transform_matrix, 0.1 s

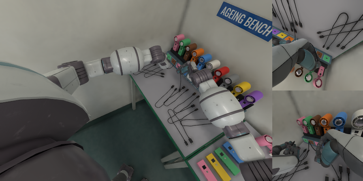R 791 111 124, 17 69 -71, 97 -24 0, 0, tips 25 47 133, 30 62 135, 9 56 79. L 828 245 153, 94 25 -21, 1 60 80, 0, tips 22 -46 153, 26 -68 155, 9 -56 78. Base. Camera 108 39 743, 48 31 -82, 54 -84 0
right matrix: 0.169 0.972 0.165 0.791 0.689 -0.237 0.685 0.111 0.705 -0.002 -0.709 0.124; gripper: 0.000; thumb: 0.025 0.047 0.133; index: 0.030 0.062 0.135; middle: 0.009 0.056 0.079
left matrix: -0.328 0.014 0.944 0.828 0.756 0.603 0.254 0.245 -0.566 0.797 -0.209 0.153; gripper: 0.000; thumb: 0.022 -0.046 0.153; index: 0.026 -0.068 0.155; middle: 0.009 -0.056 0.078
base: 0.000 0.000 0.000

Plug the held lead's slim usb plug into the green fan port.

right matrix: 0.181 0.968 0.175 0.805 0.684 -0.252 0.685 0.120 0.707 -0.004 -0.707 0.120; thumb: 0.025 0.057 0.129; index: 0.030 0.053 0.129; middle: 0.009 0.055 0.079
left matrix: -0.107 0.072 0.992 0.851 0.916 0.395 0.070 0.237 -0.387 0.916 -0.108 0.149; thumb: 0.024 -0.062 0.148; index: 0.028 -0.052 0.149
